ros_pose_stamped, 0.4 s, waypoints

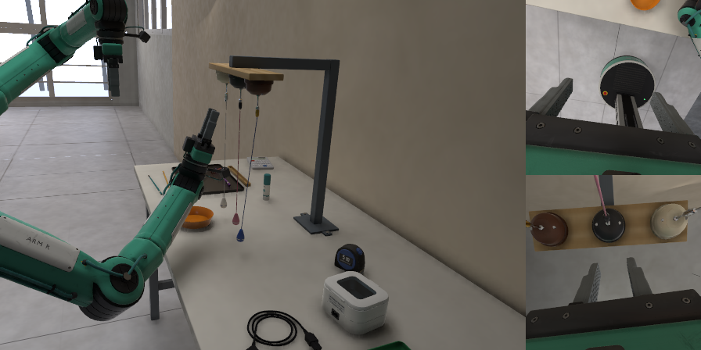R 677 35 360, 33 2 94, 10 99 -5, 38. L 448 225 399, 0 0 -100, 0 -100 0, 110. Camera 386 -972 548, 38 87 -32, 92 -38 5
right_pose: {position: {x: 0.6770, y: 0.0353, z: 0.3601}, orientation: {x: -0.018, y: 0.167, z: -0.056, w: 0.984}}
right_gripper: {position: 0.0375}
left_pose: {position: {x: 0.4482, y: 0.2254, z: 0.3994}, orientation: {x: 1.000, y: 0.001, z: -0.001, w: 0.002}}
left_gripper: {position: 0.1100}

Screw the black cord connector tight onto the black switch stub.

right_pose: {position: {x: 0.7090, y: 0.0407, z: 0.3657}, orientation: {x: -0.011, y: 0.085, z: -0.175, w: 0.981}}
right_gripper: {position: 0.0325}
left_pose: {position: {x: 0.4481, y: 0.2250, z: 0.3995}, orientation: {x: 1.000, y: 0.001, z: 0.000, w: 0.001}}
